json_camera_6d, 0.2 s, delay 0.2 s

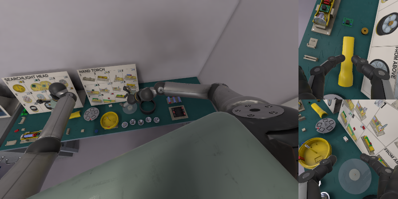R -181 4 707, -74 15 66, 30 -80 52, 49, tips 0 -34 145, 23 103 129, 0 32 147, -23 100 131. L -639 81 710, -51 60 61, -33 -80 50, 12, tips 0 16 145, 23 -102 129, 0 -14 146, -23 -101 131. Base. Head -23 57. Camera 749, 0 -54 -84
{"right": {"position": [-0.181, 0.004, 0.707], "rotation": [-0.603, -0.581, -0.546, 0.304, -0.801, 0.516], "gripper": 0.049, "thumb": [0.000, -0.034, 0.145], "index": [0.023, 0.103, 0.129], "middle": [0.000, 0.032, 0.147], "ring": [-0.023, 0.100, 0.131]}, "left": {"position": [-0.639, 0.081, 0.710], "rotation": [-0.792, -0.057, -0.608, -0.330, -0.798, 0.505], "gripper": 0.012, "thumb": [0.000, 0.016, 0.145], "index": [0.023, -0.102, 0.129], "middle": [0.000, -0.014, 0.146], "ring": [-0.023, -0.101, 0.131]}, "base": [0.000, 0.000, 0.000], "head": [-0.406, 1.002]}

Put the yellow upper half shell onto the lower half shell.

{"right": {"position": [-0.187, 0.005, 0.708], "rotation": [-0.607, -0.579, -0.544, 0.304, -0.802, 0.514], "gripper": 0.049, "thumb": [0.000, -0.034, 0.145], "index": [0.023, 0.103, 0.128], "middle": [0.000, 0.032, 0.147], "ring": [-0.023, 0.103, 0.129]}, "left": {"position": [-0.644, 0.083, 0.713], "rotation": [-0.795, -0.054, -0.604, -0.329, -0.798, 0.505], "gripper": 0.012, "thumb": [0.000, 0.015, 0.145], "index": [0.023, -0.102, 0.129], "middle": [0.000, -0.014, 0.146], "ring": [-0.023, -0.103, 0.128]}, "base": [-0.001, -0.003, -0.006], "head": [-0.405, 1.002]}
